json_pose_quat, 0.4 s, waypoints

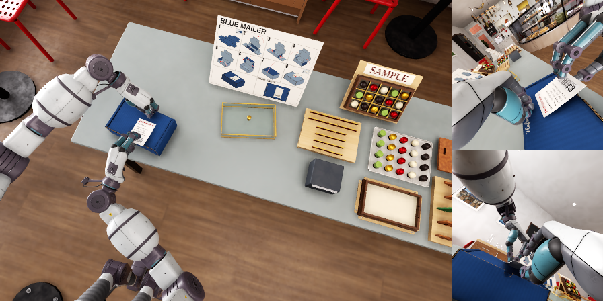R 615 93 918, 88 -11 -46, 45 -13 88, 26, tips 22 32 153, 30 78 154, 6 78 154. L 749 89 894, -3 -12 -99, 8 99 -13, 0, tips 21 -56 150, 31 -65 155, 6 -60 152. Base. Camera 375 -328 1936, 29 6 -96, 29 -96 2
{"right": {"position": [0.615, 0.093, 0.918], "rotation": [0.378, 0.661, 0.543, 0.355], "gripper": 0.026, "thumb": [0.022, 0.032, 0.153], "index": [0.030, 0.078, 0.154], "middle": [0.006, 0.078, 0.154]}, "left": {"position": [0.749, 0.089, 0.894], "rotation": [0.012, -0.040, -0.997, 0.063], "gripper": 0.000, "thumb": [0.021, -0.056, 0.150], "index": [0.031, -0.065, 0.155], "middle": [0.006, -0.060, 0.152]}, "base": [0.000, 0.000, 0.000]}

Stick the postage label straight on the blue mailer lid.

{"right": {"position": [0.565, 0.039, 0.955], "rotation": [0.304, 0.642, 0.630, 0.313], "gripper": 0.023, "thumb": [0.021, 0.035, 0.153], "index": [0.030, 0.079, 0.155], "middle": [0.006, 0.078, 0.155]}, "left": {"position": [0.734, 0.091, 0.909], "rotation": [0.012, -0.039, -0.997, 0.060], "thumb": [0.025, -0.074, 0.143], "index": [0.029, -0.048, 0.147], "middle": [0.007, -0.056, 0.151]}}
